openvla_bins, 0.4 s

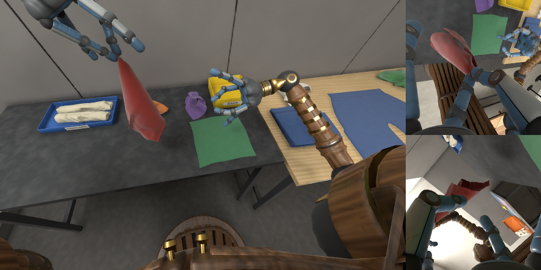R 56 -124 632, -95 29 11, 18 80 -58, 40, tips 0 -30 179, 146 0 157, 0 30 179, -146 0 157. L -238 -220 411, 41 48 78, 40 -86 31, 0, tips 0 8 181, 115 0 177, -1 -9 183, -116 0 177. Base. Head -10 54. Camera 649, 0 -58 -81

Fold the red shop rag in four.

128 128 128 128 128 128 52 128 128 128 128 128 128 128 128 128 128 128 128 129 128 128 150 154 169 0 128 128 128 128 128 128 128 128 128 128 128 128 128 128 128 128 128
